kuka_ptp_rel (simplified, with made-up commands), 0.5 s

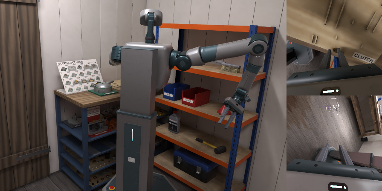R joints 12 112 -78 124 -72 62 -34, 16 -530 898, -64 30 -71, -31 74 60, 42. L joints 74 36 -78 82 -103 91 140, 688 254 904, 0 0 -100, 100 9 0, 27. Torso joints 747. Base. Camera -1478 -582 1470, 89 36 -28, 38 -92 4

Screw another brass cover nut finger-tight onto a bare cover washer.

R: GRIP(42.6)
L: PTP_REL {A1 -0.69, A2 -0.26, A3 -0.25, A4 -0.56, A5 -0.50, A6 -0.69, A7 -0.22}
L: GRIP(0.1)
